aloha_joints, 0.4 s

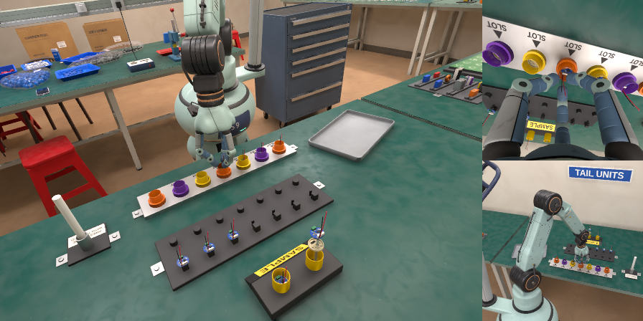R joints 31 18 122 13 26 -112, 346 -217 60, 9 -4 -100, 33 95 -1, 14, tips 0 -15 146, 13 7 147, -13 7 147. Torso joints 227. Base. Camera 853 -441 439, -72 40 -57, 54 84 -9
[0.539, 0.323, 2.126, 0.223, 0.462, -1.961, 0.10, 0.000, -0.015, 0.146, 0.013, 0.007, 0.147, -0.013, 0.007, 0.147, 0.227, 0.000, 0.000, 0.000]

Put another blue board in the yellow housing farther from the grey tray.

[0.542, 0.282, 2.117, 0.204, 0.511, -1.943, 0.10, 0.000, -0.015, 0.146, 0.013, 0.008, 0.147, -0.013, 0.008, 0.147, 0.227, 0.000, 0.000, 0.000]
